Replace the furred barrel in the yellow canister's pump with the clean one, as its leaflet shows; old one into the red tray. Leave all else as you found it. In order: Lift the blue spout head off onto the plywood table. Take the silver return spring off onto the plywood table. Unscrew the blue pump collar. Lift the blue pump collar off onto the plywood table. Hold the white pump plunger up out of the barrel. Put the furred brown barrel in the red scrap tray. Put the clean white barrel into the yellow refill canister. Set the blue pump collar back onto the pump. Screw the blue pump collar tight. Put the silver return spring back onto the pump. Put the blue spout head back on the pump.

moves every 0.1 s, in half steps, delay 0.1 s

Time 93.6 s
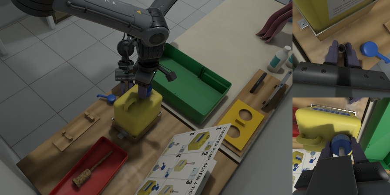C555 R511676380500600500554500584048e448573366 L494718400507576436401500490020e545620481

R500500500500606500500
R500500500500606500500
R500500500500604500500
R500500500500604500500e494518504
R500500500500606500500e500500500
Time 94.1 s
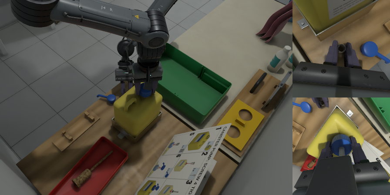C555 R511677380500600500600500509048e445579367 L494718400507576436401500490020e545620481

R500500500500606500500
R500500500500606500500e500500500
R500500500500606500500
R500500500500604500500e502498500
R500500500500606500500e502498500
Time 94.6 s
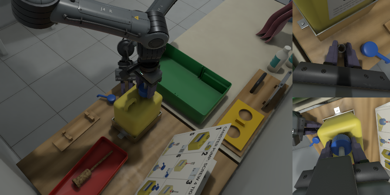C555 R511677380500600500552500415048e445580367 L494718400507576436401500490020e545620481

R500500500500606500500e498502500
R500500500500606500500e500500500
R500500500500606500500e500500500
R500500500500604500500e500498500
R500500500500604500500
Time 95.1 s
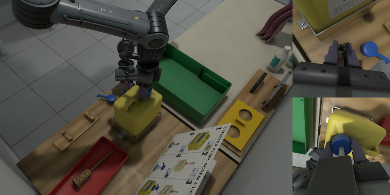C555 R511677380500600500456500410048e445580367 L494718400507576436401500490020e545620481

R500500500500598500500e494512502
R500498500500562500500
hold
hold
hold
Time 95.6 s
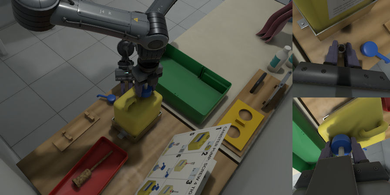C555 R511677380500600500415500448048e444582367 L494718400507576436401500490020e545620481

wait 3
R500496500
hold
hold
R500496500500518500500
R500496500500532500500
R500496500500524500500
hold
hold
